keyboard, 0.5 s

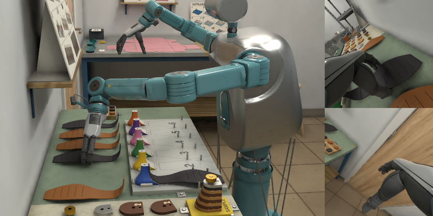R -138 392 1978, 0 100 0, -99 0 -12, 96, tips 15 -12 123, 24 105 124, 6 106 125. L -231 585 1239, -16 99 -3, -12 1 99, 70, tips 15 -3 124, 24 -88 125, 6 -87 125. Base. Camera 602, 1 32 95, 100 -2 0

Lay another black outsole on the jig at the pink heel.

L> x4 thumb 0 -2 0 middle 0 2 0
